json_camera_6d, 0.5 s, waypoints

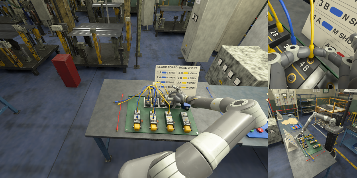R 320 50 1103, -54 -17 83, 76 -52 39, 5, tips 0 -17 157, 30 95 177, 0 11 160, -30 108 170. Base. Head -13 45. Camera 904, 0 -70 -71
{"arm": {"position": [0.320, 0.050, 1.103], "rotation": [-0.358, -0.839, -0.409, 0.763, -0.515, 0.390], "gripper": 0.005, "thumb": [0.000, -0.017, 0.157], "index": [0.030, 0.095, 0.177], "middle": [0.000, 0.011, 0.160], "ring": [-0.030, 0.108, 0.170]}, "base": [0.000, 0.000, 0.000], "head": [-0.225, 0.789]}

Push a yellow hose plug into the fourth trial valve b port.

{"arm": {"position": [0.320, 0.052, 1.105], "rotation": [-0.359, -0.840, -0.407, 0.763, -0.515, 0.390], "gripper": 0.000, "thumb": [0.000, -0.005, 0.150], "index": [0.030, 0.095, 0.177], "middle": [0.000, -0.010, 0.147], "ring": [-0.030, 0.108, 0.170]}, "base": [0.000, 0.000, 0.000], "head": [-0.225, 0.789]}
